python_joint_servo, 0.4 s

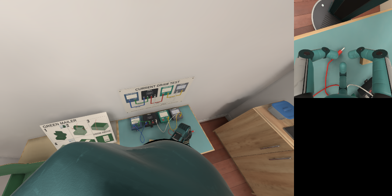R joints 11 3 88 -30 -107 -114, 285 -64 48, -42 27 -87, 7 96 27, 27, tips 0 -21 136, 19 11 137, -19 11 137. Torso joints 802. Base. Head 31 54. Camera 92 38 887, 50 30 -81, 52 -85 0
arm.servo_j([0.188, 0.045, 1.544, -0.519, -1.872, -1.995])
arm.gripper.move(0.027)
arm.move_thumb(0.000, -0.021, 0.136)
arm.move_index(0.019, 0.011, 0.137)
arm.move_middle(-0.019, 0.011, 0.137)
torso.move(0.802)
base.move(0.000, 0.000, 0.000)
head.move(0.549, 0.949)

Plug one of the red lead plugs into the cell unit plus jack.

arm.servo_j([0.155, 0.068, 1.412, -0.531, -1.772, -2.019])
arm.move_index(0.019, 0.011, 0.136)
head.move(0.548, 0.949)
